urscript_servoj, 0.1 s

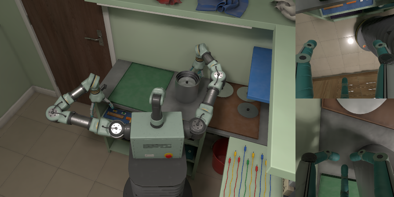R joints 102 32 -98 52 -120 117 17, 634 -313 97, 0 0 -100, -82 58 0, 27, tips 0 -22 133, 19 11 132, -19 10 132. L joints 119 80 -89 132 -118 137 -85, 294 370 142, 0 0 -100, 0 -100 0, 142, tips 0 82 147, 71 -41 147, -71 -41 147. Torso joints 236. Base. Camera -743 12 1351, 68 3 -74, 1 -100 -3
servoj([1.7855, 0.5524, -1.7136, 0.9132, -2.0896, 2.0354, 0.2881]) # right
rq_move(206) # right
set_thumb([0.000, -0.022, 0.133]) # right
set_index([0.019, 0.011, 0.132]) # right
set_middle([-0.019, 0.010, 0.132]) # right
servoj([2.0697, 1.3966, -1.5616, 2.3123, -2.0587, 2.3873, -1.4898]) # left
rq_move(0) # left
set_thumb([0.000, 0.082, 0.147]) # left
set_index([0.071, -0.041, 0.147]) # left
set_middle([-0.071, -0.041, 0.147]) # left
set_torso([0.236])
set_base([0.000, 0.000, 0.0000])

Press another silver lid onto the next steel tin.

servoj([1.7199, 0.6766, -1.6917, 1.0388, -2.0956, 1.9577, 0.3324]) # right
rq_move(205) # right
set_index([0.019, 0.010, 0.132]) # right
servoj([2.0693, 1.3963, -1.5611, 2.3131, -2.0581, 2.3870, -1.4884]) # left
set_base([0.000, 0.000, 0.0002])
